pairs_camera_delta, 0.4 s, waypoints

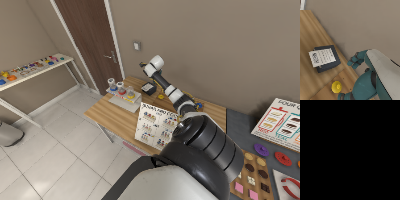R 37 -175 837, 0 68 73, 8 -73 68, 68, tips 15 5 124, 24 88 125, 6 89 125, -10 40 66, -21 39 59. Base. Head -49 47. Camera 757, 0 -68 -73

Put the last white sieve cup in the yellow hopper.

position x=+133 y=+56 z=+62 rotation rx=-0.2 ry=+9.0 rz=+9.9 thumb thumb_x=+0 thumb_y=+0 thumb_z=+0 index index_x=+0 index_y=+0 index_z=+0 middle middle_x=+0 middle_y=+0 middle_z=+0 ring ring_x=+0 ring_y=+1 ring_z=-1 little little_x=+0 little_y=+0 little_z=-1 | base forward=+0 left=+0 turn_left=+0.0
